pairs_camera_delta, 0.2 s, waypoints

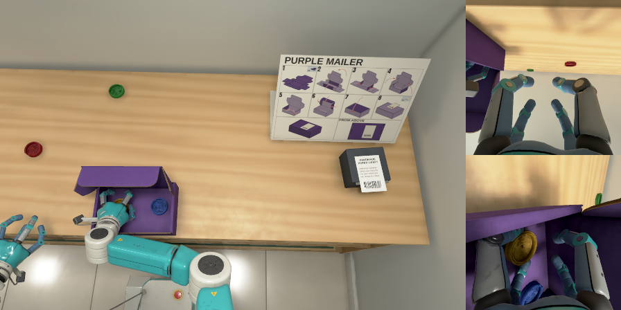R -346 136 995, -9 -41 91, 75 -63 -21, 63, tips 0 -48 123, 27 0 121, 0 28 121, -40 0 123. L -553 188 882, 7 -64 76, -70 52 50, 43, tips 0 28 123, 29 0 124, 0 -28 123, -28 0 123. Base. Camera 1845, 1 -34 -94

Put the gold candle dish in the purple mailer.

R: position x=+0 y=-3 z=-3 grip=+4 thumb thumb_x=+0 thumb_y=-2 thumb_z=+0 index index_x=+2 index_y=+0 index_z=+0 middle middle_x=+0 middle_y=+2 middle_z=+0 ring ring_x=-2 ring_y=+0 ring_z=+0 | L: position x=+1 y=+1 z=+0 rotation rx=-0.4 ry=+0.1 rz=+0.0 grip=+1 thumb thumb_x=+0 thumb_y=+1 thumb_z=+0 index index_x=+0 index_y=+0 index_z=+0 middle middle_x=+0 middle_y=+0 middle_z=+0 ring ring_x=+0 ring_y=+0 ring_z=+0 | base forward=+0 left=+0 turn_left=+0.0
